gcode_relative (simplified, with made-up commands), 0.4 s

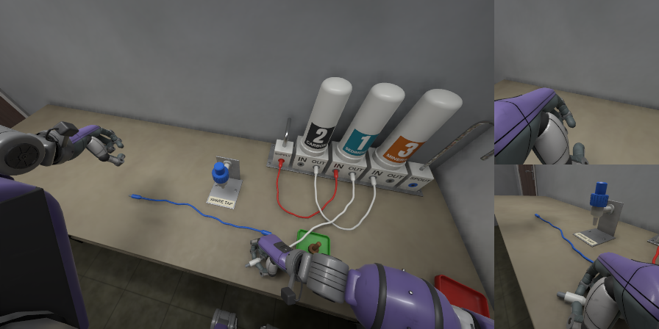R 242 22 -3, -28 37 -89, 80 60 0, 1, tips 17 34 106, 18 57 108, 7 43 68, -10 40 60. L 376 420 209, 29 -35 -89, -77 -64 0, 16, tips 17 -25 107, 17 -68 108, 6 -43 74, -10 -40 66. Base. Head 14 52. Camera 131 18 588, 60 15 -79, 24 -97 0

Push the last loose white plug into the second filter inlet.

T1 G91 G1 X-0.2 Y0.9 Z6.2 A0.0 B0.0 C0.0 S0.0
T1 M100 (thumb) 1.6 7.9 -5.2
T1 M100 (index) 1.8 -6.5 -5.1
T1 M100 (middle) 0.1 1.1 -2.9
T1 M100 (ring) 0.0 1.0 -1.9
T2 G91 G1 X0.0 Y0.0 Z0.0 A0.0 B0.0 C0.0 S15.7
